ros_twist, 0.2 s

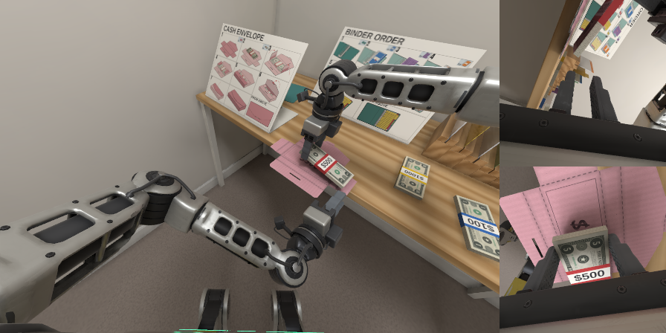R 511 -181 834, 0 0 -100, 71 -70 0, 66. L 343 -214 821, 71 -70 0, 18 18 97, 22. Base. Camera 118 1 1200, 66 1 -75, 2 -100 0

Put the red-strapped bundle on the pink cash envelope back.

right_twist: {linear: {x: 0.005, y: 0.008, z: -0.022}, angular: {x: 0.00, y: 0.00, z: -0.04}}
right_gripper: {position: 0.056}
left_twist: {linear: {x: 0.006, y: -0.005, z: -0.026}, angular: {x: 0.07, y: -0.09, z: 0.00}}
left_gripper: {position: 0.022}
cmd_vel: {linear: {x: 0.000, y: 0.000}, angular: {z: 0.00}}
